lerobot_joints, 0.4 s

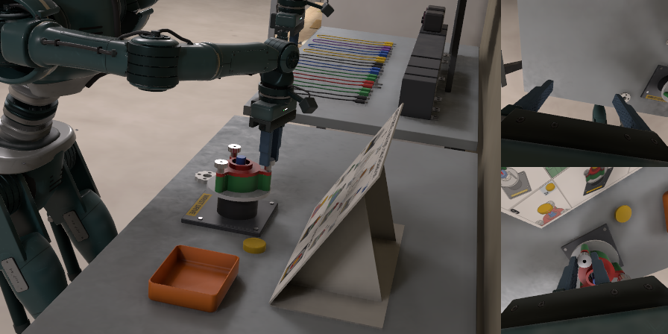R joints 92 15 -96 79 -86 86 -103, 506 -34 960, -1 0 -100, -24 -97 0, 25. L joints 113 66 -102 101 -79 97 -145, 440 352 1062, 0 0 -100, 0 -100 0, 110. Torso joints 405. Base. Camera 841 -1533 1540, -22 90 -37, 96 27 8
{"right_j1.pos": 92.4, "right_j2.pos": 15.2, "right_j3.pos": -95.7, "right_j4.pos": 78.5, "right_j5.pos": -86.4, "right_j6.pos": 85.8, "right_j7.pos": -103.1, "right_grip.pos": 23, "left_j1.pos": 112.5, "left_j2.pos": 66.1, "left_j3.pos": -102.0, "left_j4.pos": 101.1, "left_j5.pos": -79.5, "left_j6.pos": 96.7, "left_j7.pos": -145.3, "left_grip.pos": 100, "t1.pos": 404.8, "forward.pos": 0.0, "left.pos": 0.0, "turn_left.pos": 0.0}

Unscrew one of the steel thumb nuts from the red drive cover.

{"right_j1.pos": 91.7, "right_j2.pos": 15.4, "right_j3.pos": -94.1, "right_j4.pos": 78.5, "right_j5.pos": -87.2, "right_j6.pos": 86.9, "right_j7.pos": -156.2, "right_grip.pos": 12, "left_j1.pos": 112.5, "left_j2.pos": 66.1, "left_j3.pos": -102.0, "left_j4.pos": 101.1, "left_j5.pos": -79.5, "left_j6.pos": 96.8, "left_j7.pos": -145.3, "left_grip.pos": 100, "t1.pos": 404.7, "forward.pos": -0.2, "left.pos": 0.0, "turn_left.pos": 0.0}
